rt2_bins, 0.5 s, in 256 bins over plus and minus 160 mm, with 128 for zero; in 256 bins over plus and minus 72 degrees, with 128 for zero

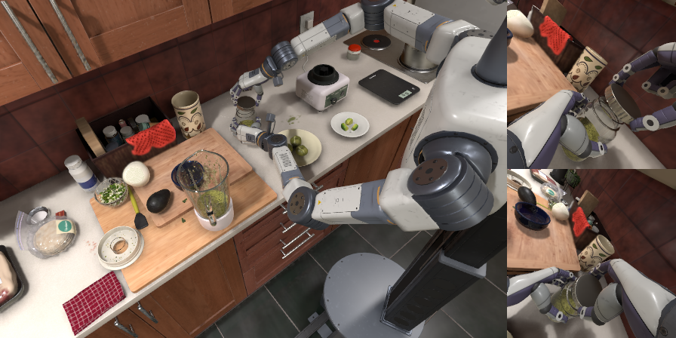R 684 -160 162, 17 2 -99, 88 45 16, 63, tips 16 12 125, 24 90 127, 6 90 125, -10 43 56, -22 42 51. L 692 -151 77, 49 -83 -26, -86 -51 0, 74, tips 15 -3 124, 21 -92 125, 4 -92 125, -13 -92 121, -27 -89 109. Base. Camera 187 625 882, 35 -54 -77, -88 -47 -7

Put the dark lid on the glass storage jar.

0 128 128 119 128 128 128 128 128 128 128 128 128 128 128 128 128 128 128 128 128 128 128 128 128 128 128 128 128 97 128 128 128 128 128 128 128 128 128 128 128 128 128 128 128 128 128 128
